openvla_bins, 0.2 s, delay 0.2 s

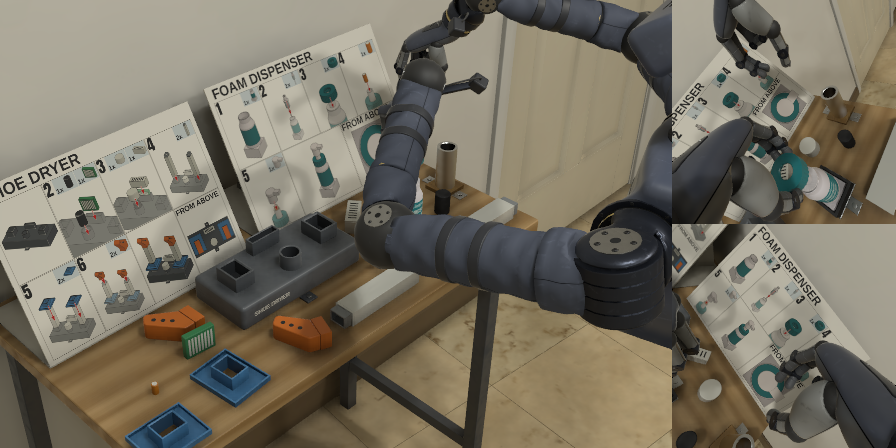R 160 -259 1923, 1 82 57, -92 -22 32, 32, tips 15 23 124, 24 71 125, 6 70 125, -10 40 66, -21 39 59. L 133 -127 1820, 2 81 58, 22 56 -80, 39, tips 15 -19 124, 24 -73 126, 6 -73 125, -10 -43 56, -22 -42 51. Camera 1128, 0 -82 -57

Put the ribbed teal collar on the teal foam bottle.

128 128 128 128 128 128 85 128 128 128 128 128 128 128 128 128 128 128 128 128 128 128 128 130 130 128 128 128 65 128 128 128 128 128 128 128 128 128 128 128 128 128 128 128
